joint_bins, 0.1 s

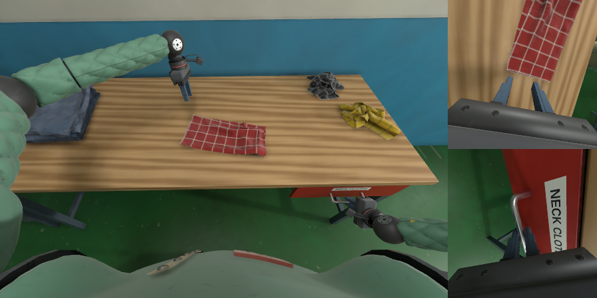R joints 57 87 -125 120 -37 -39 31, 422 -544 688, 71 1 -71, 71 1 71, 12. L joints 74 39 -82 90 93 -89 -45, 808 155 950, -22 -15 -96, -97 11 21, 40. Torso joints 747. Base. Head 0 54. Camera 134 -4 1495, 58 0 -82, 0 -100 0

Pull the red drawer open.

128 128 128 128 127 128 128 0 128 128 128 128 128 128 128 93 128 128 128 128 128 128
